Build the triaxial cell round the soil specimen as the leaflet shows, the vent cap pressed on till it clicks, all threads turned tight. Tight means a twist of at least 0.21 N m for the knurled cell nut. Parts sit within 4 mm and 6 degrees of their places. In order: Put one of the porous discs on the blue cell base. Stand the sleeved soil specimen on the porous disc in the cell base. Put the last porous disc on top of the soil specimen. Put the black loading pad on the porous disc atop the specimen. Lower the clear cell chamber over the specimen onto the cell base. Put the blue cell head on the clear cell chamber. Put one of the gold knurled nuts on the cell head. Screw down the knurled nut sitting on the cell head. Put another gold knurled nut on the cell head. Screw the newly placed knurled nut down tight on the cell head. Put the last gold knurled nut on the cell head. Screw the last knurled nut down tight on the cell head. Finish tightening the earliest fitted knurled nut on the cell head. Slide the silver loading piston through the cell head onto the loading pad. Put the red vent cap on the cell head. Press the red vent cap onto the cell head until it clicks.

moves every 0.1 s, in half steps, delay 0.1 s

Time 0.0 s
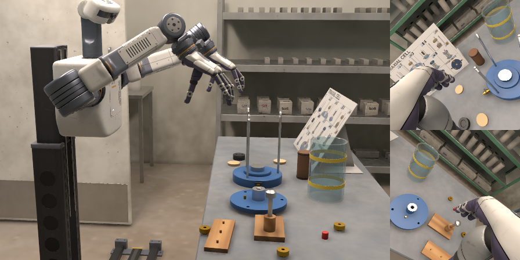C514 R510564587500600500600500491096t515488623i521606624m504606625r487607622l472604602e422554552 L527573699500600500400500509096t515512623i521394624m504394625r487393622l472396602e492545782

hold
B500500495
B500500483
B500501466
B500501450
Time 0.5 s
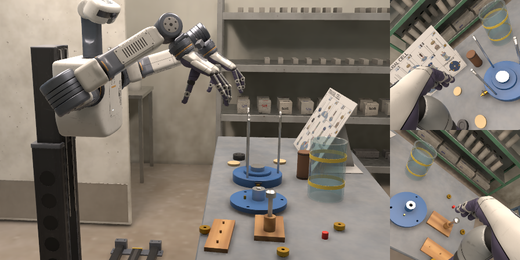C514 R507564584500600500599500488096t515488623i521606624m504606625r487607622l472604602e420554552 L527573695500600500401500512096t515512623i521394624m504394625r487393622l472396602e494545780

B500501438
B500501431
B500502428
B500502431
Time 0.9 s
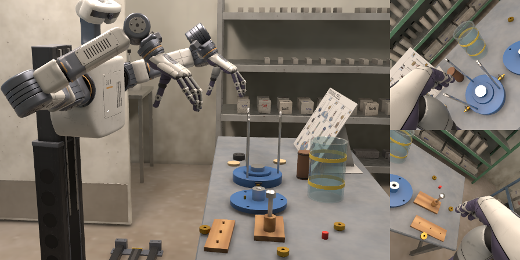C514 R486564566500600500596500471096t515488623i521606624m504606625r487607622l472604602e396554550 L526573672500600500404500529096t515512623i521394624m504394625r487393622l472396602e507545763

B499501441
B499500454
B500500469
hold
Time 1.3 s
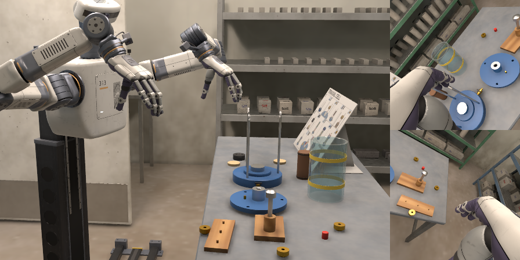C514 R466564554500600500590500457096t515488623i521606624m504606625r487607622l472604602e371554553 L521573653500600500410500543096t515512623i521394624m504394625r487393622l472396602e517545743

hold
hold
hold
hold
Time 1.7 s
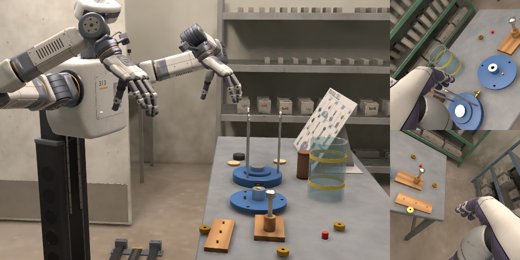C514 R463564553500600500589500455096t515488623i521606624m504606625r487607622l472604602e368554553 L520573651500600500411500545096t515512623i521394624m504394625r487393622l472396602e518545740

hold
hold
hold
hold
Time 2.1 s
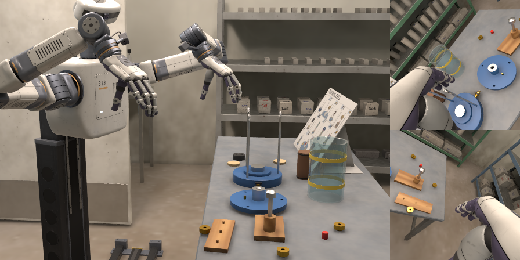C514 R463564553500600500589500455096t515488623i521606624m504606625r487607622l472604602e368554553 L520573650500600500411500545096t515512623i521394624m504394625r487393622l472396602e518545740

hold
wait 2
Li501500500r500508501l500501501
Li502500500m501500500r500538496l502520507
Li502500500m502500500r502563471l505552498
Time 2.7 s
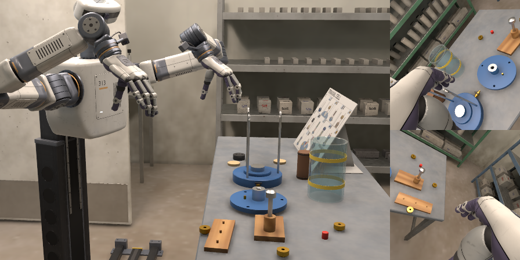C514 R463564553500600500589500455096t515488623i521606624m504606625r487607622l472604602e368554553 L520573650500600500411500545096t515512623i521394624m504394625r488395622l472396602e518545740

Lr502554450l507563471
Lr502527451l505542452
Lr501505472
Ll500500482
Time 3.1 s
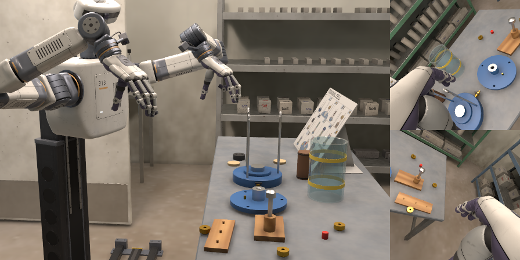C514 R463564553500600500589500455096t515488623i521606624m504606625r487607622l472604602e368554553 L520573650500600500411500545096t515512623i523394624m506394625r490460576l479462579e518545740

hold
L504506514500510500500t500489501i501515501m500512500r500500499l501499498
L511516540500526500500t500488501
L519530572501544498500t500487501i500513500m500512500
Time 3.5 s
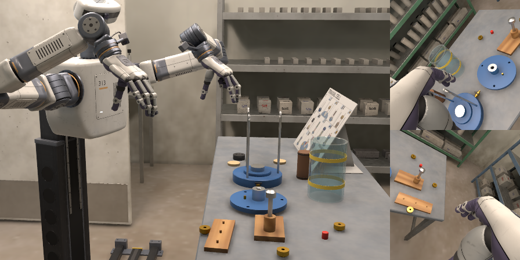C514 R463564553500600500589500455096t515488623i521606624m504606625r487607622l472604602e368554553 L520573651500600500412500547096t515510624i523398625m506396625r490460567l479462561e518545741

L528542599501560498500t500489500i500504500m500511500
L531548612500570497500t500494500i500505500m500505500
L534550617498574499500t500495500m500505500
L531548615501574498500t500496500r500500499
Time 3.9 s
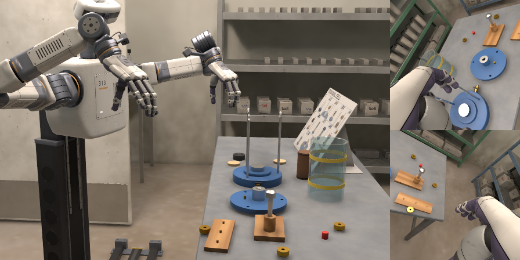C514 R463564553500600500589500455096t515488623i521606624m504606625r487607622l472604602e368554553 L525580667501600501433500574068t515495624i524412625m506412625r490460566l479461560e516556764

L533548616501576498500t500487500i499506500m500506499r500500497l500500498e432540620
L532548613501576498500t500496500i500502500m500502500r500500499l500500499
L534548614500574497500t500502500i500499500r500500501l500501500
L532554610500576497500l500500501
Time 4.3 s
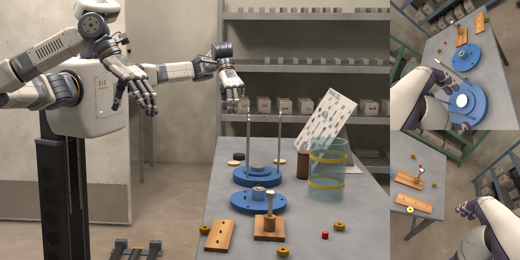C514 R463564553500600500589500455096t515488623i521606624m504606625r487607622l472604602e368554553 L531589689502600500475501597054t515486625i523417625m506416625r490460565l479461559e504565788

L530564606501580498500m500499500
L525578587501582498500t500502500
L520596565500582497500
L511612540500582497500
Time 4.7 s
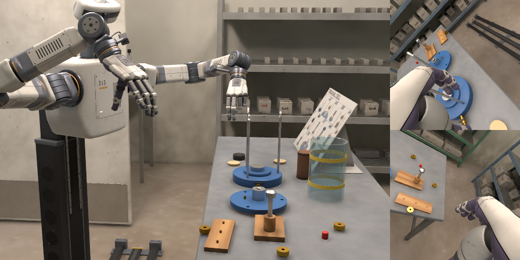C514 R463564553500600500589500455096t515488623i521606624m504606625r487607622l472604602e368554553 L536600708503600499525501597062t515492625i524415625m506415625r490460566l479461560e497569795

L505622519500580497500e529534464
L502616504500566497500e531528461
L500598500500546497500e522526469
L500566500500524497500
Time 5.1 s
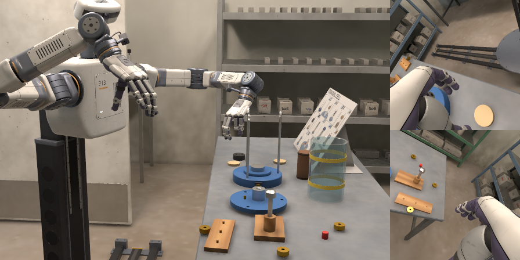C514 R463564553500600500589500455096t515488623i521606624m504606625r487607622l472604602e368554553 L538620714503600496565501576063t515492625i524415625m506414625r490460566l479461560e501575790

L499534502501510498500
L500510500
hold
L501498498500500500500
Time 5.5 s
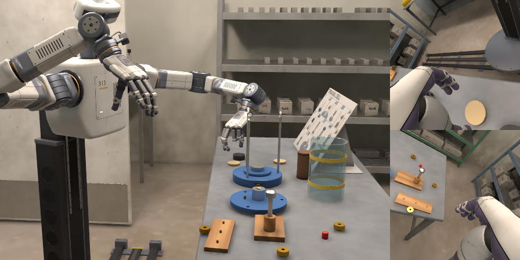C514 R463564553500600500589500455096t515488623i521606624m504606625r487607622l472604602e368554553 L538631714503600496576500565063t515492625i524415625m506414625r490460566l479461560e503578787

L500504500
L500524500
L503546500
L503558500
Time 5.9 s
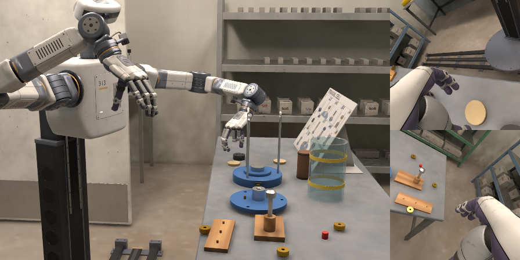C514 R463564553500600500589500455096t515488623i521606624m504606625r487607622l472604602e368554553 L538632713503600496576500565063t515492625i524415625m506414625r490460566l479461560e503578787

L503558500t500495500i500505500m500505500
L500556500
L500548500i500505500m500505500
L500532500t500496500i500505500m500505500
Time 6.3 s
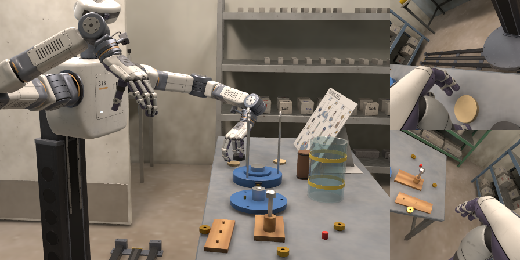C514 R463564553500600500589500455096t515488623i521606624m504606625r487607622l472604602e368554553 L538643713503600496576500565056t515489625i524418625m506418625r490460566l479461560e503582786

Lt500496500i500505500m500505500
Lt500496500i500505500m500505500
Lt500496500i500505500m500505500
Lt500496500i500505500m500505500
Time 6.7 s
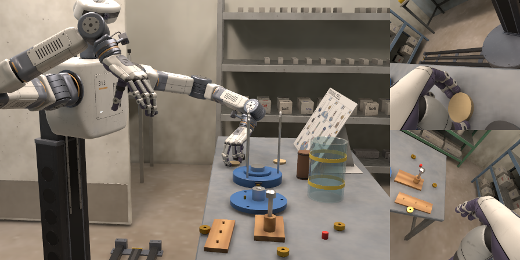C514 R462564553500600500589500455096t515488623i521606624m504606625r487607622l472604602e368554553 L538647713503600496576500565048t515485625i524422625m506423625r490460566l479461560e503583785

Lt500501500i500505500m501500500
Li500506500
Lt500496499i500502499m500502499
Lt501488498i499503499m500506498r500499498l500500498
